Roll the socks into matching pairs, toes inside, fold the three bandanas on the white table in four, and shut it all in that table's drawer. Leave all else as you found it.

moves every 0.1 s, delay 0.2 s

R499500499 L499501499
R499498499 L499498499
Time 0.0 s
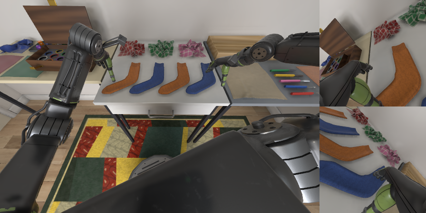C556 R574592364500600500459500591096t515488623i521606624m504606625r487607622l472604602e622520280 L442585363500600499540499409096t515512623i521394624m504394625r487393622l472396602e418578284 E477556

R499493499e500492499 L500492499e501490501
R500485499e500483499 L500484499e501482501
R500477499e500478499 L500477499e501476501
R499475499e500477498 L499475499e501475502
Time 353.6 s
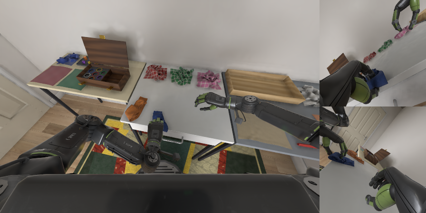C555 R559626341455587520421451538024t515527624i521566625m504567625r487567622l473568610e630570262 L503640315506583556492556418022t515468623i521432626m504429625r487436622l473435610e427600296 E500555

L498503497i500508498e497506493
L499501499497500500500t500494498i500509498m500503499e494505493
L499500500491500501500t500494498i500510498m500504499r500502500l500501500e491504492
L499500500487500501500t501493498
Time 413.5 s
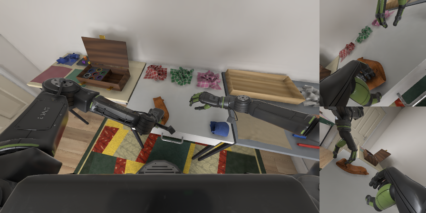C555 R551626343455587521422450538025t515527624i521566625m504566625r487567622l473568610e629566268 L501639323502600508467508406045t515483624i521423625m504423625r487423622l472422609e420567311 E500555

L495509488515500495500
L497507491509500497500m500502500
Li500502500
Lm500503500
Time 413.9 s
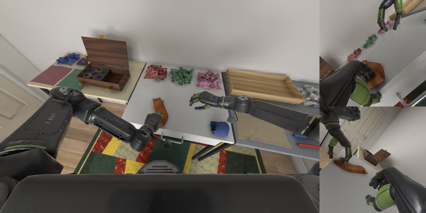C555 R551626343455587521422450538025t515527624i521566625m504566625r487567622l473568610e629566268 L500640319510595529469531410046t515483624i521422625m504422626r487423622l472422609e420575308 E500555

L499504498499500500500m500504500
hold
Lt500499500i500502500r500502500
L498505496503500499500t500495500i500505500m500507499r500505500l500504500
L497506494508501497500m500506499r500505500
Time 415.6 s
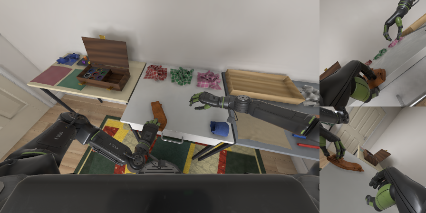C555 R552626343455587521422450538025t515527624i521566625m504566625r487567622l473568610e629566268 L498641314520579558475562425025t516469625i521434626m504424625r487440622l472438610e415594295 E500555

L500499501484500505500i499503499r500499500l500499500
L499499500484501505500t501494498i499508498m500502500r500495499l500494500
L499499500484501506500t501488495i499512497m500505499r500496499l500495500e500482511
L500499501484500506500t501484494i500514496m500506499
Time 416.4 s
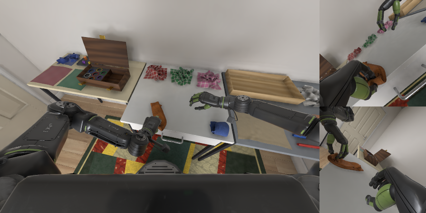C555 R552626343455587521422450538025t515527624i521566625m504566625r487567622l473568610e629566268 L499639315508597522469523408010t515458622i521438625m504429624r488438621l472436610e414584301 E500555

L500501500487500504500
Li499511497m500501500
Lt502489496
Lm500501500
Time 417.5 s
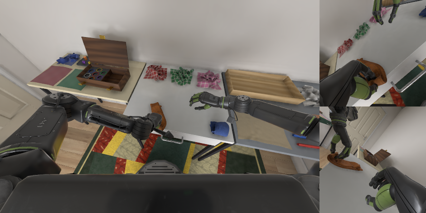C555 R552626343455587521422450538025t515527624i521566625m504566625r487567622l473568610e629566268 L499638314501600500468500405009t515459623i522440626m504431624r488440622l472438609e415577305 E500555

L501497503486497505500
L501495504484497505500
L502493504484496505500
L502492505484496505500
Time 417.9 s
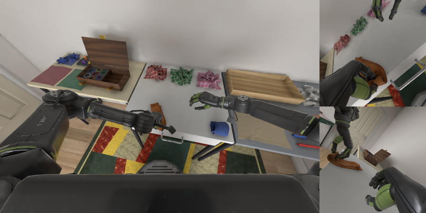C555 R552626343455587521422450538025t515527624i521566625m504566625r487567622l473568610e629566268 L499637315496599488471487405008t515459623i521440626m504432624r488440621l472438609e417575307 E500555

L501491506484496504500
L501492507485496503500
L501494508485496503500e511492506
L501495508484497504500e513491507
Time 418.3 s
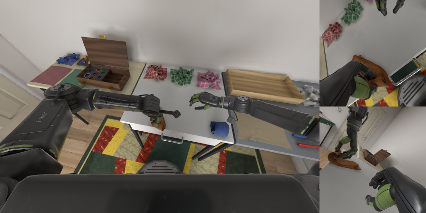C555 R551626342455587521422450538025t515527624i521566625m504566625r487567622l473568610e629566268 L499634316491593464478463410007t514459623i521440626m504432624r488440621l472438609e421571310 E500555

L502496509485497503500
L502498510486496502500
L501501510487496502500
L501502510488496502500
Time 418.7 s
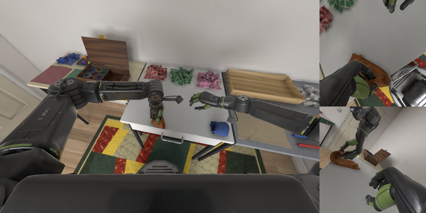C555 R551626342455587521422450538025t515527624i521566625m504566625r487567622l473568610e629566268 L500630319489581443485442420007t514458623i521440626m504432624r488440621l472438609e426568312 E500555

L501504510490496502500
L501505510491496501500
L500505509492496500500
L500504507494496500500
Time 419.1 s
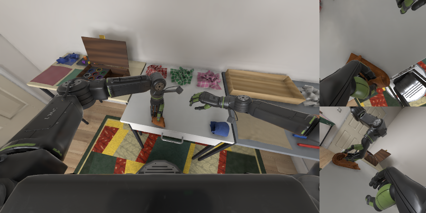C555 R551626342455587521422450538025t515527624i521566625m504566625r487567622l473568610e629566268 L501630323491569428492428431007t514458623i522441626m504432624r488440621l472438609e431570313 E500555

L500504504497496501500
L500503503498496501500
L499502502499497500500
hold
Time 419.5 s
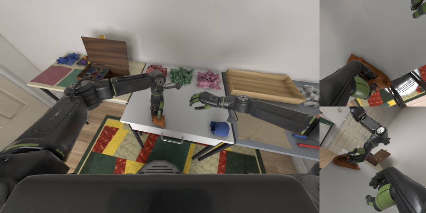C555 R551626342455587521422450538025t515527624i521566625m504566625r487567622l473568610e629566267 L502632326495562422496421438007t514458622i522441626m504432624r488440621l472438609e435571313 E500555

hold
L499501499500500500500
hold
hold
L499501501
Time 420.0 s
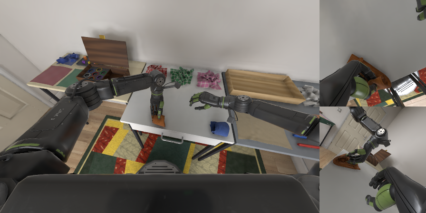C555 R551626342455587521422450538025t515527624i521566625m504566625r487567622l473568610e629566268 L502632327497561421498421439007t513458622i522441626m504432624r488440621l472438609e435572313 E500555

L499501504
L499502506
L499502506
hold
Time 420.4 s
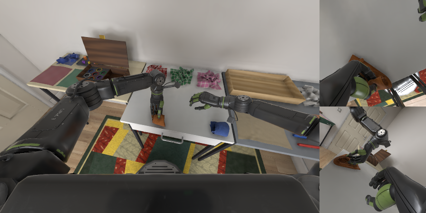C555 R551626342455587521422450538025t515527624i521566625m504566625r487567622l473568610e629566268 L502632328497561421498421439007t513458622i522441626m504432624r488440621l472438609e436572313 E500555

hold
hold
L498501503507500499500t503489496
L498502505515499499500t502497498i499504498m500498500r500496501l500496500
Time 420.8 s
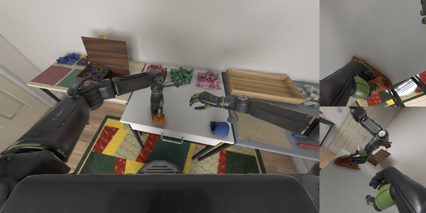C555 R551626342455587521422450538025t515527624i521566625m504566625r487567622l473568610e629566268 L502633330497561421498421439007t513458622i522441626m504432624r488440621l472438609e437572314 E500555

L498502505517499499500t502513502i499492500m500494501r500490501l500490500
L498501503517500499500t502524502i500484500m500492501r500488500l499485500
L499501503517500499500t501525502i500483500m500493501l500488500
L500502502516500499500t500516500r500491499l501492500e491492500
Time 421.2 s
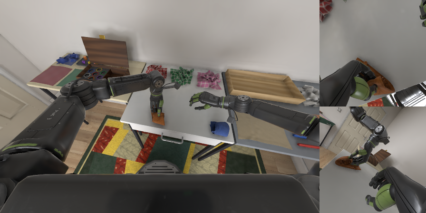C555 R551626342455587521422450538025t515527624i521566625m504566625r487567622l473568610e629566268 L501634332498575434498434425016t515464623i521437625m504428625r488433622l472431610e432571313 E500555

L499503502516500500500t500506500i500496500r500494500
L499502503517500500500t500501500
L499502503517500499500
L499502502516500499500
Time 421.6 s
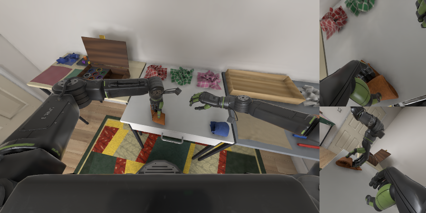C555 R551626342455587521422450538025t515527624i521566625m504566625r487567622l473568610e629566268 L501635335498589455497455411046t515484624i521423625m504423625r488423622l473421610e428568313 E500555

L499502501516500499500
L499502501516500499500
L499501502517500500500
L499500501517500500500
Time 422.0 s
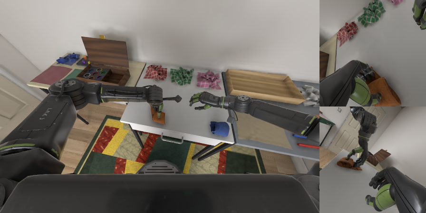C555 R551626342455587521422450538025t515527624i521566625m504566625r487567622l473568610e629566268 L501636337499598478497478402046t515484624i521423625m504423625r488423622l473421610e425569312 E500555

L500499500516500499500e501501500
L499499499516500499500
L499498497517500499500
L499498496515500500500
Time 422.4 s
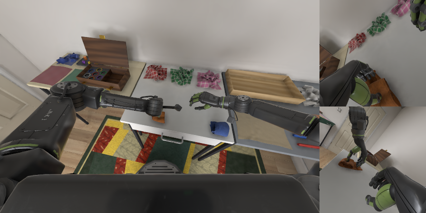C555 R551626342455587521422450538025t515527624i521566625m504566625r487567622l473568610e629566268 L501635339500600503497503400046t515484624i521423625m504423625r488423622l473421610e425570311 E500555

L500499497509500500500
L499501499504500500500
hold
hold
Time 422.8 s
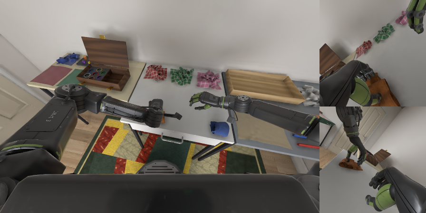C555 R551626342455587521422450538025t515527624i521566625m504566625r487567622l473568610e629566268 L502634339501598520497520402046t515484624i521423625m504423625r488423622l473421610e426573311 E500555

Lt500499500
L499498497498500500500t500506500i500495500m500495500r500495500l500494500
L499492494495501500500t500507500
L499490492493501500500t500506500
L500491490492501500500t500502500m500498500r500498500e497488503
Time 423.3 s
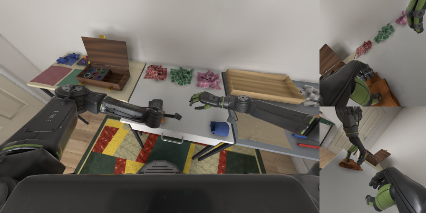C555 R551626342455587521422450538025t515527624i521566625m504566625r487567622l473568610e629566268 L501634338500598520497520402047t515484625i521422625m504422625r488422622l473419610e425573311 E500555

L500494487491502500500t500499500
L500495487491502500500t500499500
L499498487492502500500
L498501488493502501500
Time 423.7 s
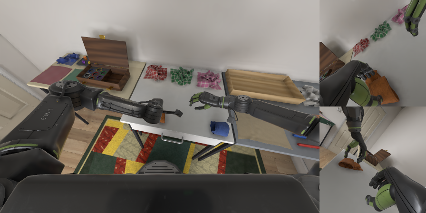C555 R551626342455587521422450538025t515527624i521566625m504566625r487567622l473568610e629566268 L501630334501600508494508400056t515490624i521418625m504418625r488417622l473415610e424569312 E500555

L498503491
L499502495498501500500
hold
hold
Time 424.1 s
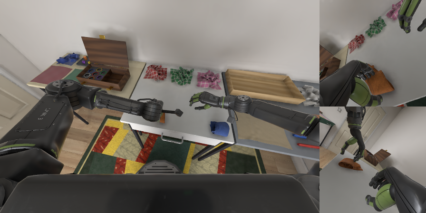C555 R551626342455587521422450538025t515527624i521566625m504566625r487567622l473568610e629566268 L501630329500600499492499400056t515489624i521418625m504418625r487417622l473415610e423568311 E500555

L499501500
L499504499
L498508498501500500500
L498512498
L499514498501500500500
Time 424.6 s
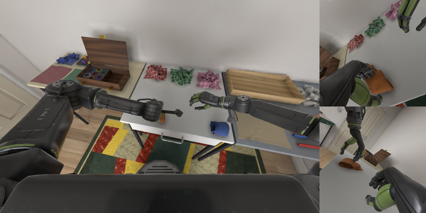C555 R551626342455587521422450538025t515527624i521566625m504566625r487567622l473568610e629566268 L501630329500600498491498400056t515489624i521418625m504418625r487417622l473415610e423569311 E500555

L499514497501500500500
L499512497502500500500e502503500
L499509498
L499506499
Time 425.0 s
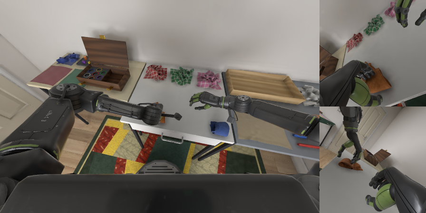C555 R551626342455587521422450538025t515527624i521566625m504566625r487567622l473568610e629566268 L501635328500600499491499400056t515489624i521418625m504418625r487417622l473415610e423572310 E500555

hold
hold
L499503496
L499504494
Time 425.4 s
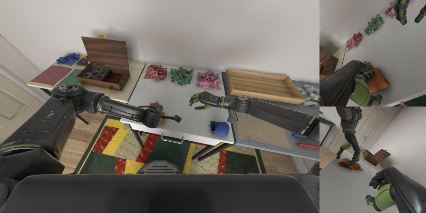C555 R551626343455587521422450538025t515527624i521566625m504566625r487567622l473568610e629566268 L501637328500600501491501400056t515489624i521418625m504418625r487417622l473415610e424573311 E500555

L499504489500500500500m501500500
L498505484502500499500
L497507481508500499500
L497509481513500499500m500501501
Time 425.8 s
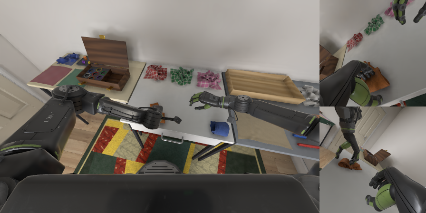C555 R551626343455587521422450538025t515527624i521566625m504566625r487567622l473568610e629566268 L501637326500600502492502400057t515489624i521417625m504417625r487417622l473415610e424573310 E500555

L497510483515500499500m500502501e511514497
L498509486515500499500
L499507490509500499500i499502500
Lm500503500
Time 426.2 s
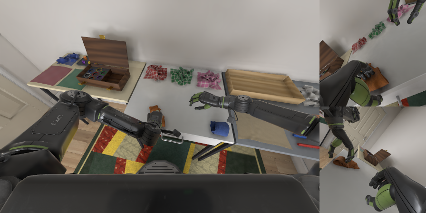C555 R551626343455587521422450538025t515527624i521566625m504566625r487567622l473568610e629566268 L501639320502598520492520402058t515489624i521416625m504416625r488417622l473415610e426579309 E500555

hold
L498504498
L498504498500500500500t500494500i500507500m500508500r500506500l500504500
L498506497504500500500t500488500i500512500m500513500r500512500l500510500
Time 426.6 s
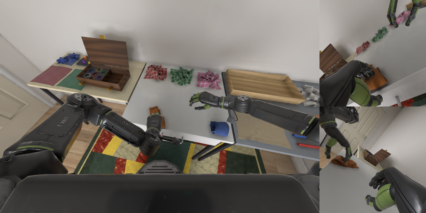C555 R551626343455587521422450538025t515527624i521566625m504566625r487567622l473568610e629566268 L501640319503596528492529404057t515489624i521416625m504416626r488417622l473415610e428582308 E500555

L497507495508500500500i500512500m500513500r500512500l500510499
L497508494508500500500t500489500i500512500m500502500r500512500l500509499
L498508494507500500500t500490500i500513500m500497499r500513500l500510500
L498507494506500500500t500490500i500505500r500513500l500512500
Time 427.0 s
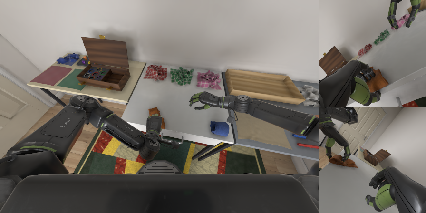C555 R551626343455587521422450538025t515527624i521566625m504566625r487567622l473568610e629566268 L500640318503593537492537408038t515478625i521425626m504425626r487428622l473425609e429583308 E500555

L498507494506500500500t500498499i500505499m500505500r500502499l500503500
L498507494506500500500t501494498i500508498m500508500r500500499l500501500e502513493
L498506494506500500500e500515491
L498506494507500500500t501495499i500508499m500506499r501502499e501514492
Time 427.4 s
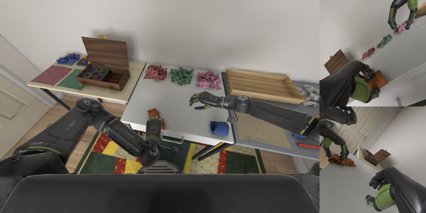C555 R551626343455587521422450538025t515527624i521566625m504566625r487567622l473568610e629566268 L500641317504588547492548412032t515472625i521427626m504424625r487435622l472434609e431587307 E500555

L498506494507500500500t500497499e502513492
L498505494507500499500e501512492
L498504494506500499500t500497499i500507498m500504499e500511492
L498503496503500500500t500497499i499507498m500504499l500501500e498508493
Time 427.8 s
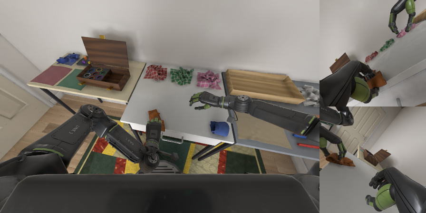C555 R551626343455587521422450538025t515527624i521566625m504566625r487567622l473568610e629566268 L500641315504582557493557418023t516467623i521430626m504428625r488436621l472434609e432593303 E500555

L498502498t500496499i499507498m500504499e495506494
L499501499495500501500t500496499i499507499e490504494
L499500499490500501500t500495499m500503499e486503493
L498499500486500501500t501495499i500507499m500504499e484501494
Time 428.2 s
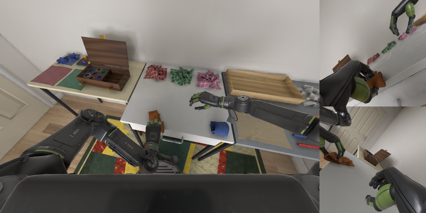C555 R551626343455587521422450538025t515527624i521566625m504566625r487567622l473568610e629566268 L500641315505580560493560421018t516465622i521433625m504430625r488436621l472435609e431596300 E500555

L498499501484500501500t501494498i500508498m500504499l500501500
L499500501483500502500t501493498i500509498m500505499
L499500501483500502500t501492497
L499500501483500501500t501493498l500501500
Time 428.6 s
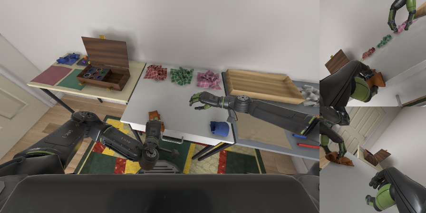C555 R551626343455587521422450538025t515527624i521566625m504566625r487567622l473568610e629566268 L500639315503590543492543410013t516462622i521435625m504432624r488436621l472435609e425597298 E500555

L499500501483500501500t501493498i500508498
L499500500482500502500m500503500l500501500e496490506
L499500500482500502500t501492497l500501500e498485509
L499501501484500502500i499508498m500503500l500501500
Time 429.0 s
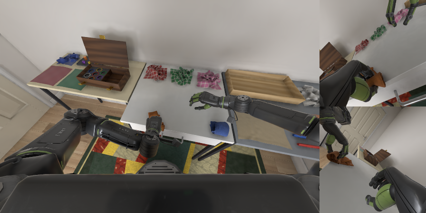C555 R551626343455587521422450538025t515527624i521566625m504566625r487567622l473568610e629566268 L500638315502598521492521402011t516461622i521437625m504434624r488437621l472436609e422594299 E500555

L499501501486500501500l500501500
L499502500490500500500m500503499l500501500
Lt501491497
L498502498
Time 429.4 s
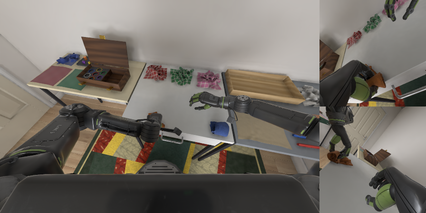C555 R551626343455587521422450538025t515527624i521566625m504566625r487567622l473568610e629566268 L500638315500600500492500400009t515462622i521438624m504436624r488437621l472437609e421589302 E500555

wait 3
Ll500501500
hold
L499503499
L499503502500500501500
L499503505
L499502509e499494504
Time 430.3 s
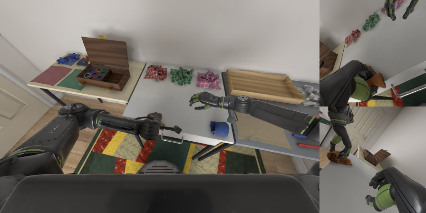C555 R551626343455587521422450538025t515527624i521566625m504566625r487567622l473568610e629566268 L500638315500600498492498400009t515462622i521439624m504436624r488437621l472439609e421589302 E500555

L499502512e498493504
L499502513e498495503
L499502513e499495503
L499502512
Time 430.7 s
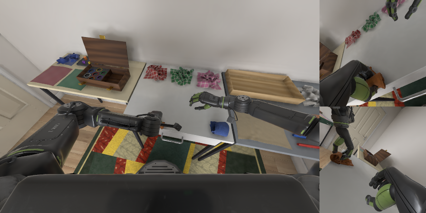C555 R551626343455587521422450538025t515527624i521566625m504566625r487567622l473568610e629566268 L500638319499600498492498400009t515462622i521439624m504437623r488437621l472439609e421587303 E500555

L499501510499500500500
L499500507494498500500
L499498505490497500500
L499496505486497501500i500507498
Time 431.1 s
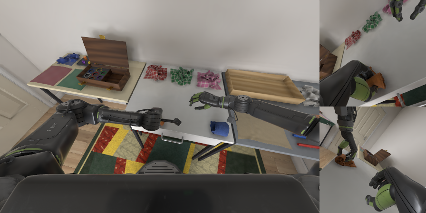C555 R551626343455587521422450538025t515527624i521566625m504566625r487567622l473568610e629566268 L500638324499600497492497400009t515462622i521439624m504437623r488437621l472439609e421586304 E500555

L499494505484496501500t501494498i500505499m500501500
L500492505484496501500t500499500i500502500m500500501
L500492505484497500500
L499492506484497500500
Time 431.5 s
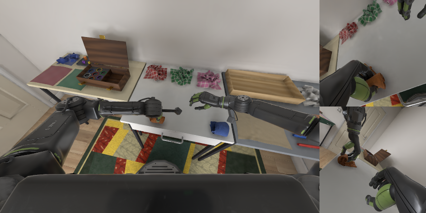C555 R551626343455587521422450538025t515527624i521566625m504566625r487567622l473568610e629566268 L500636325499598478497478403009t515462622i521439624m504437624r488437621l472439609e422584305 E500555

L499493506484496500500i500503499l501501500
L499494507484496500500
L499495507485497499500
L499497508486497499500e508494505
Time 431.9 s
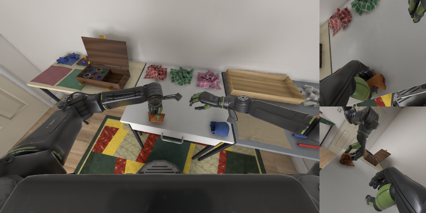C555 R551626342455587521422450538025t515527624i521566625m504566625r487567622l473568610e629566268 L500632327500589455502455411011t515463623i521439625m504436625r488437621l472439609e425581307 E500555

L499499508486496499500e509494505
L498501508487496499500
L498503508489497499500
L498504508490497499500
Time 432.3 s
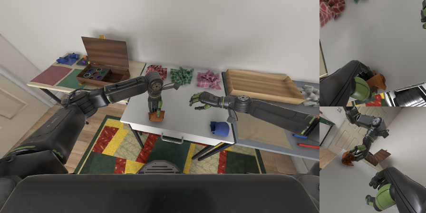C555 R551626342455587521422450538025t515527624i521566625m504566625r487567622l473568610e629566268 L500630330504577436506436423011t515463623i521440625m504436625r488437621l473440609e429580309 E500555

L498505508492496499500
L498505506494496499500
L498504505495496499500
L498503503497497500500
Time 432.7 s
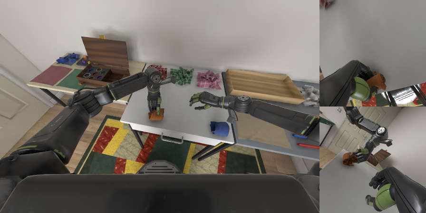C555 R551626342455587521422450538025t515527624i521566625m504566625r487567622l473568610e629566268 L500631333509566425508425435011t515463623i521440625m504436625r488437621l473440609e433580310 E500555

L499503502498497500500
hold
hold
hold
